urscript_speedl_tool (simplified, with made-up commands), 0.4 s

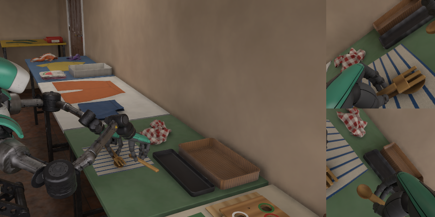R -84 669 1251, 4 100 -5, 73 0 68, 12, tips 15 32 124, 24 59 125, 6 59 125, -11 43 56, -22 42 51. L -210 736 1420, 9 100 -3, -88 7 -48, 12, tips 15 -31 125, 24 -58 126, 6 -59 125, -10 -43 56, -22 -41 51. Base. Camera 768, 1 33 94, 100 -3 0

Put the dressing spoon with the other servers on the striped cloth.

right: speedl(in_tool([0.000, 0.000, 0.000, 0.00, 0.00, 0.00]), a=5)
right: rq_move(255)
right: set_thumb([-0.003, 0.000, 0.001])
right: set_index([0.000, 0.000, 0.000])
right: set_middle([0.000, 0.000, 0.000])
right: set_ring([0.000, 0.000, 0.000])
right: set_little([0.000, 0.000, 0.000])
left: speedl(in_tool([0.000, 0.000, 0.000, 0.00, 0.00, 0.00]), a=5)
left: rq_move(213)
left: set_thumb([-0.005, 0.038, 0.011])
left: set_index([0.002, -0.027, 0.008])
left: set_middle([0.002, -0.019, 0.005])
left: set_ring([0.000, 0.000, 0.000])
left: set_little([0.000, 0.000, 0.000])
set_base([0.000, 0.000, 0.000])
